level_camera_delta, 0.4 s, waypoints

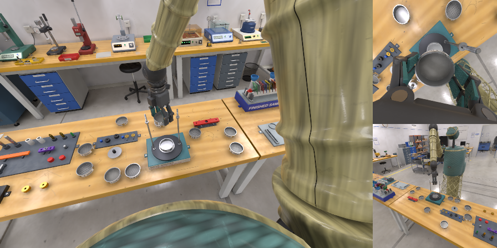R -116 484 515, 0 100 -1, 73 -1 -68, 80. Base. Head -15 46. Camera 781, 0 72 69, 100 0 0

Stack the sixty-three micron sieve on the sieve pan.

R500645500500500500488
